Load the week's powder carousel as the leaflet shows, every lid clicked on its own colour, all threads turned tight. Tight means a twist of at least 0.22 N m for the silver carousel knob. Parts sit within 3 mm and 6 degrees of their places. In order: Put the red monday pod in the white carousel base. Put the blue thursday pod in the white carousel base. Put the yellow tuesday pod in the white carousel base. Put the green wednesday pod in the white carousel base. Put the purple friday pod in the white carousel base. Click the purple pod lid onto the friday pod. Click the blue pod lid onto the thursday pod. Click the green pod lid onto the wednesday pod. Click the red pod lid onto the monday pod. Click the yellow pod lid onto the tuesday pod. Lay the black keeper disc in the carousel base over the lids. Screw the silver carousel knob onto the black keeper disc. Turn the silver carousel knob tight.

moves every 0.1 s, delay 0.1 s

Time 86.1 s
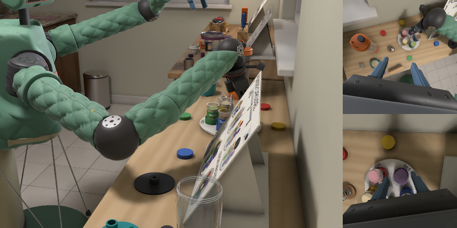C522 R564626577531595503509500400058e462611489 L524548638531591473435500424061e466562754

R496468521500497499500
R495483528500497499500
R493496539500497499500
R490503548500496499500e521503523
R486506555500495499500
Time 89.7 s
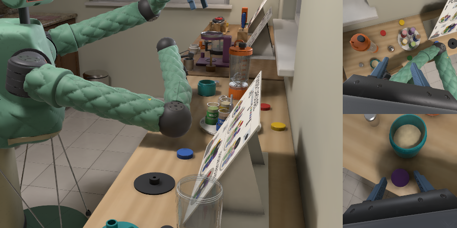C522 R513643681537591518544500410073e499623550 L524548639531591473435500424061e466561753

R499503500500500500460
R499501500500500500460
R498500501499500500490
R498500501499500500490
R499500501500500500490
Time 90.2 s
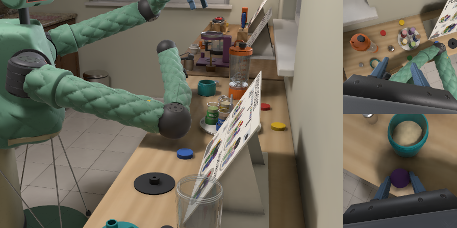C522 R513645681537591518544500410050e499624550 L524548638531591473435500424061e466561753

hold
hold
hold
R499490500
R499478498
R499464491500502500500
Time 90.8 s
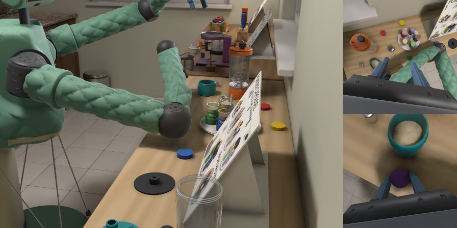C522 R513643681537591518544500410050e499622550 L525548639531591473435500424061e466561753

R499458482500504500500
R500462469500505500500
R500472458499505500500
R502481449499506500500
R504484445500507500500
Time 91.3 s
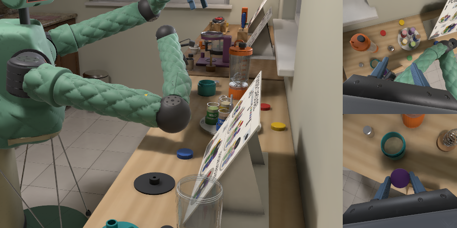C522 R513627669538591516538500408050e497615541 L524548638531591473435500424061e466561753

R507487444500507500500
R509487445499507500500
R512486445499507500500e474493455
R515486446500508500500e473491458
R518486445500508500500e472494459
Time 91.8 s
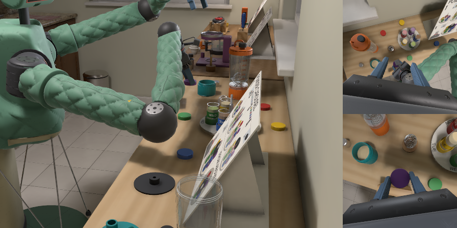C522 R518621640539591511527500404050e486612517 L524548639531591473435500424061e466561753

R521486446500508500500
R524486448500508500500
R526486451499508500500
R529486452499508500500
R532485454500508499500
